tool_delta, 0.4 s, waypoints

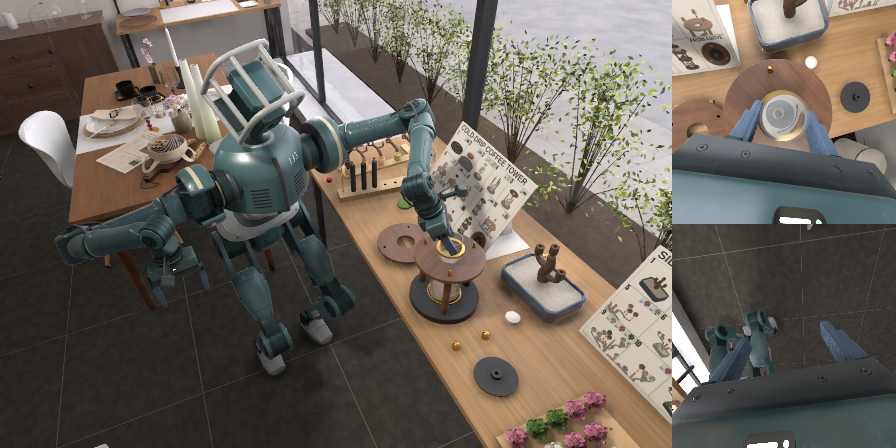R -439 837 726, 0 100 0, -88 0 -47, 97. L 250 823 848, 47 88 -3, -9 1 -100, 57. Base. Camera 1053, -4 66 75, 100 7 0

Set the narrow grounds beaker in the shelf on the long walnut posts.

R500500500 L488500521500500500494
